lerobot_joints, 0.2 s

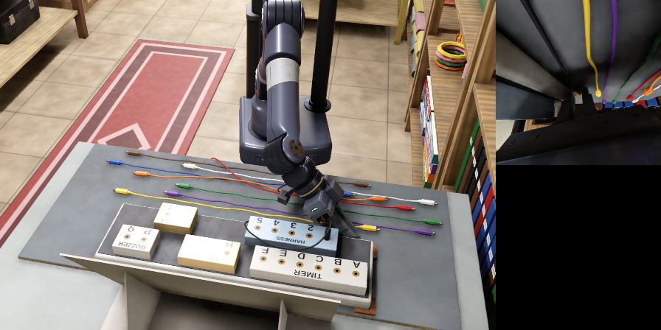R joints 2 42 71 52 57 73, 654 128 156, 33 65 -69, -94 27 -20, 16. Torso joints 296. Base. Camera 1468 -109 1022, -77 2 -64, 2 100 1
{"j1.pos": 1.8, "j2.pos": 42.0, "j3.pos": 70.6, "j4.pos": 51.8, "j5.pos": 56.6, "j6.pos": 73.4, "grip.pos": 15, "t1.pos": 296.5, "forward.pos": 0.0, "left.pos": 0.0, "turn_left.pos": 0.0}

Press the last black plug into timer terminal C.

{"j1.pos": 1.4, "j2.pos": 42.9, "j3.pos": 70.3, "j4.pos": 52.1, "j5.pos": 55.9, "j6.pos": 73.1, "grip.pos": 15, "t1.pos": 296.5, "forward.pos": 0.0, "left.pos": 0.0, "turn_left.pos": 0.0}
